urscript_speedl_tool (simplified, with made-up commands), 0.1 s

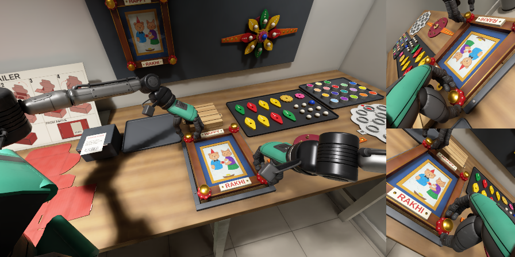R 173 420 261, 1 100 0, -24 1 97, 35, tips 15 21 124, 24 71 126, 6 72 125, -10 40 65, -22 40 58. L -48 421 435, -1 100 0, -100 -1 6, 36, tips 15 -21 125, 24 -72 126, 6 -72 125, -10 -41 65, -22 -39 60. Base. Head 30 35. Camera 481, -5 67 74, 100 7 0

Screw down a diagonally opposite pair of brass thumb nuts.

right: speedl(in_tool([0.002, -0.003, -0.002, 0.00, 0.00, -1.10]), a=5)
right: rq_move(161)
right: set_thumb([0.000, 0.000, 0.000])
right: set_index([0.000, 0.000, 0.000])
right: set_middle([0.000, 0.000, 0.000])
right: set_ring([0.000, 0.000, 0.000])
right: set_little([0.000, 0.000, 0.000])
left: speedl(in_tool([-0.002, 0.003, 0.005, 0.02, -0.01, -1.08]), a=5)
left: rq_move(160)
left: set_thumb([0.000, 0.000, 0.000])
left: set_index([0.000, 0.000, 0.000])
left: set_middle([0.000, 0.000, 0.000])
left: set_ring([0.000, 0.000, 0.000])
left: set_little([0.000, 0.000, 0.000])
set_base([0.000, 0.000, 0.00])
set_head([0.00, 0.00])
